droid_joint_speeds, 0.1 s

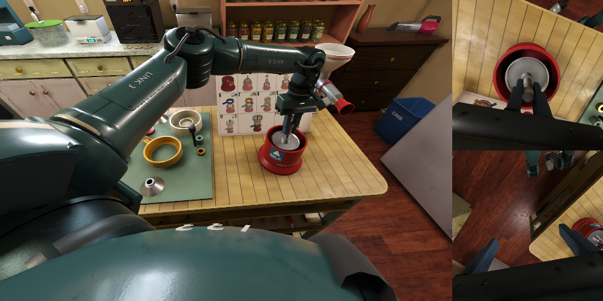R joints 143 56 -114 117 -55 97 -123, 345 -234 363, 0 0 -100, 0 100 0, 110. L joints 96 12 -107 55 -70 81 -98, 575 78 152, -8 -7 -99, -66 75 0, 17. Torso joints 441. Base. Head 31 48. Camera 97 40 527, 58 34 -74, 51 -86 0

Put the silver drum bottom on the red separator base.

[0.00, 0.00, 0.00, 0.00, 0.00, 0.00, 0.00, 0.00, -0.03, -0.01, -0.01, -0.02, -0.01, -0.02, -0.01, 1.00, 0.000, 0.000, 0.000, 0.00, 0.00, 0.00]
